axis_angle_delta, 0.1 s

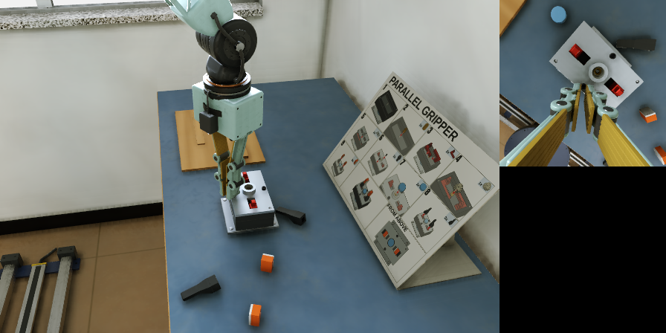R 736 216 97, 0 -1 -100, 57 -82 1, 7. Camera 628 -513 710, 16 78 -60, 98 -20 1

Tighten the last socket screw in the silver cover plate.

position: -0.1 0.4 -0.1; rotation: 0.03 -0.01 -1.00 19.5; gripper: 0.0
